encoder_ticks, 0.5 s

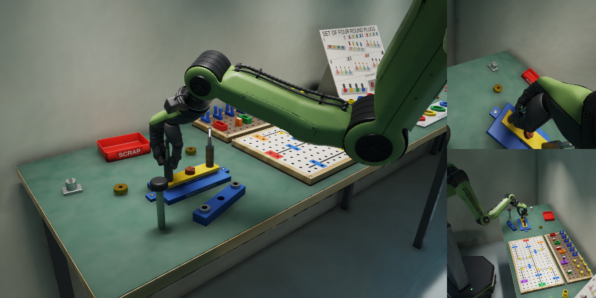R joints 7 16 101 -75 28, 520 -288 838, 0 0 -100, 91 -42 0, 13, tips 15 30 124, 24 59 126, 7 57 126, -10 40 66. Torso joints 748. Base. Camera 208 303 1174, 28 -86 -42, -95 -32 2
2131,2234,3202,1190,2363,13,15,30,124,24,59,126,7,57,126,-10,40,66,748,0,0,2048

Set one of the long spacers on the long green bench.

2159,2243,3271,1087,2376,0,16,41,121,23,53,124,6,53,123,-10,40,60,748,0,0,2048
